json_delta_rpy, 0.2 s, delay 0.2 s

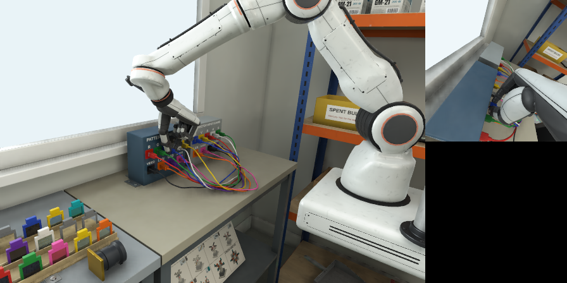R 639 147 120, 17 -1 -99, -12 -99 -1, 0, tips 21 52 176, 23 81 178, 9 65 89, -14 61 79, -31 59 72. Base. Camera 6 783 427, 56 -77 -30, -79 -60 6

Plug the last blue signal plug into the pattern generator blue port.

{"arm": {"position": {"x": 1.0, "y": 0.1, "z": -0.2}, "rotation": {"roll": 0.4, "pitch": -0.4, "yaw": -1.1}}}
